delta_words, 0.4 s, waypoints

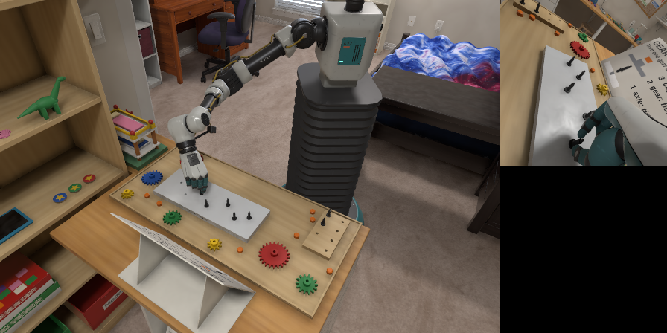R -164 829 853, -1 100 -4, 47 -3 -88, 4, tips 15 32 124, 16 59 125, 7 45 63, -10 42 57, -22 42 51. Base. Camera 886, 1 65 76, 100 -1 0

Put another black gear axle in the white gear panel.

R right 48 up 29 near 14 tipaway 0 open 5t500497500i499506499m500499509r500499506l501497508 B500500500
